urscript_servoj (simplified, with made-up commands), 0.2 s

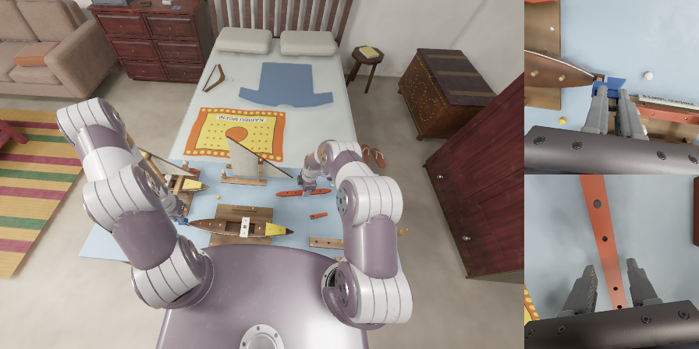R joints -5 62 40 51 0 27 -95, 502 -150 35, 0 0 -100, -99 -16 0, 42. L joints 37 48 16 123 1 -7 -38, 284 359 123, 0 0 -100, 0 100 0, 15. Torso joints 833. Base. Head 5 57. Camera 12 8 915, 54 5 -84, 9 -100 0
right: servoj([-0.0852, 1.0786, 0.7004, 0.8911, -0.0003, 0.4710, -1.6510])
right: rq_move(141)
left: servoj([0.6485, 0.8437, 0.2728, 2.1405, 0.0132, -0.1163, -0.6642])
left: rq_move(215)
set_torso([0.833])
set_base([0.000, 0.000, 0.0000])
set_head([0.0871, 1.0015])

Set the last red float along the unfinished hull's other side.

right: servoj([-0.0844, 1.1342, 0.6848, 0.8546, -0.0015, 0.4663, -1.6571])
left: servoj([0.6449, 0.8566, 0.2784, 2.1330, 0.0084, -0.1273, -0.6558])
left: rq_move(255)
set_base([0.000, 0.000, 0.0001])
